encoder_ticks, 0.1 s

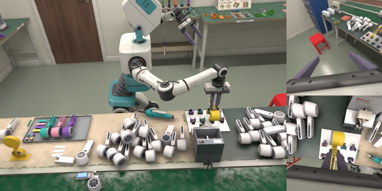R joints 99 62 -85 79 -88 103 -72, 494 -438 863, 0 0 -100, -100 1 0, 19. L joints 107 50 -70 117 89 -78 38, 494 112 1042, 59 -38 -71, -54 -84 0, 128. Torso joints 204. Base. Camera 123 -1436 1752, -3 79 -61, 100 -1 -6
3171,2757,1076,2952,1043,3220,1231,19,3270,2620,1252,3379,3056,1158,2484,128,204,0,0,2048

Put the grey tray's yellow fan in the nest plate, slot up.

3168,2758,1075,2954,1042,3216,1232,12,3270,2620,1252,3379,3056,1158,2484,128,204,0,0,2048
